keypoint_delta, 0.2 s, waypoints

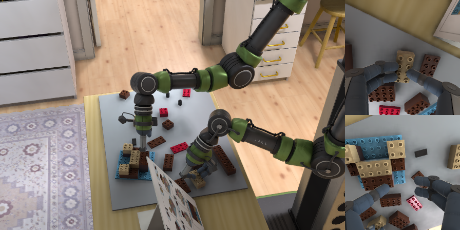R -95 1128 1061, 0 100 10, 5 -10 99, 44, tips 0 -33 132, 12 29 131, -12 29 131. L 85 1174 945, -1 100 0, -87 0 -50, 14, tips 0 16 129, 12 -15 131, -12 -16 131. Base. Camera 1200, 0 68 73, 100 0 0

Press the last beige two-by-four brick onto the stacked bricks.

R500498499501500505500501496t500502498i500500500m500500500 L500501500513500507488500493t500491495i500507497m500508497 B500500500
